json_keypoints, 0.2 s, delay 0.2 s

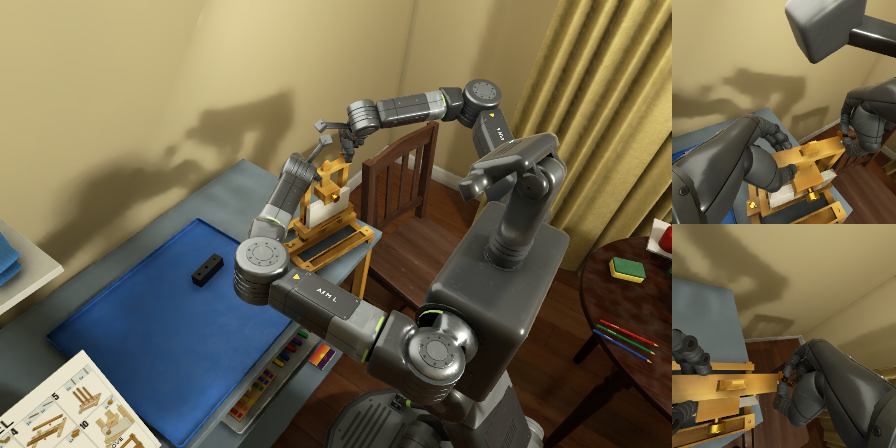R 503 -297 298, -5 -1 -100, 69 -72 -3, 2, tips 18 34 106, 19 57 108, 6 45 62, -10 43 56, -22 42 51. L 533 -185 295, -17 -62 -77, -96 27 -1, 20, tips 16 -29 124, 24 -64 125, 6 -64 125, -10 -43 56, -22 -42 51. Base. Camera -33 641 1137, 35 -60 -72, -82 -56 7
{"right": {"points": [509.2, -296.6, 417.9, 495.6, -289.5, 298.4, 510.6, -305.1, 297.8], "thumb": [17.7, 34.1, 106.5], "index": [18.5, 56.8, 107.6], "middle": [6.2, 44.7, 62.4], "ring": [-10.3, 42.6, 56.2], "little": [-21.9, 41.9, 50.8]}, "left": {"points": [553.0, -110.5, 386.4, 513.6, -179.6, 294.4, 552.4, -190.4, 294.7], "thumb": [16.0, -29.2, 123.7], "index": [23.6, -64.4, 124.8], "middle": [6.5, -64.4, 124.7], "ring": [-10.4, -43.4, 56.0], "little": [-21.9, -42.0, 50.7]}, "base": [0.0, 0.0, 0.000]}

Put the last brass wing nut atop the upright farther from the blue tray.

{"right": {"points": [509.7, -296.5, 413.5, 496.5, -290.0, 294.0, 510.4, -304.5, 293.4], "thumb": [18.1, 38.2, 105.1], "index": [19.0, 52.2, 105.4], "middle": [6.2, 44.7, 62.3], "ring": [-10.6, 42.1, 56.0], "little": [-21.3, 41.3, 50.9]}, "left": {"points": [553.3, -110.6, 381.9, 520.8, -181.6, 289.8, 545.2, -188.3, 289.9], "thumb": [17.0, -55.2, 113.7], "index": [22.1, -51.8, 120.9], "middle": [5.9, -51.5, 119.7], "ring": [-10.6, -42.7, 56.1], "little": [-21.4, -41.9, 50.7]}, "base": [-0.1, 0.1, 0.000]}
